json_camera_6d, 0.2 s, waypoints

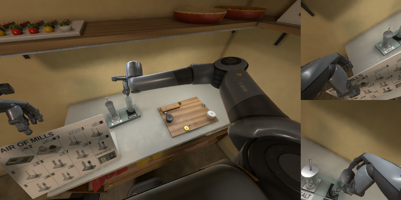R -150 -60 641, -16 72 67, -29 -69 67, 27, tips 17 16 124, 26 74 125, 6 45 63, -14 43 56. L -448 95 381, 18 86 48, 50 34 -80, 59, tips 17 -9 124, 27 -85 125, 6 -85 125, -16 -85 121. Base. Head -16 47. Camera 680, 0 -68 -73
{"right": {"position": [-0.150, -0.060, 0.641], "rotation": [-0.943, 0.090, -0.321, -0.292, -0.686, 0.666], "gripper": 0.027, "thumb": [0.017, 0.016, 0.124], "index": [0.026, 0.074, 0.125], "middle": [0.006, 0.045, 0.063], "ring": [-0.014, 0.043, 0.056]}, "left": {"position": [-0.448, 0.095, 0.381], "rotation": [0.849, -0.379, 0.368, 0.499, 0.343, -0.796], "gripper": 0.059, "thumb": [0.017, -0.009, 0.124], "index": [0.027, -0.085, 0.125], "middle": [0.006, -0.085, 0.125], "ring": [-0.016, -0.085, 0.121]}, "base": [0.000, 0.000, 0.000], "head": [-0.280, 0.820]}

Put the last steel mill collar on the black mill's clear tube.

{"right": {"position": [-0.150, -0.056, 0.645], "rotation": [-0.943, 0.090, -0.321, -0.292, -0.686, 0.666], "gripper": 0.012, "thumb": [0.018, 0.027, 0.122], "index": [0.025, 0.063, 0.123], "middle": [0.006, 0.045, 0.063], "ring": [-0.013, 0.043, 0.056]}, "left": {"position": [-0.448, 0.095, 0.381], "rotation": [0.849, -0.379, 0.368, 0.499, 0.344, -0.796], "gripper": 0.060, "thumb": [0.017, -0.009, 0.124], "index": [0.027, -0.085, 0.125], "middle": [0.006, -0.085, 0.125], "ring": [-0.016, -0.085, 0.121]}, "base": [0.000, 0.000, 0.000], "head": [-0.279, 0.820]}
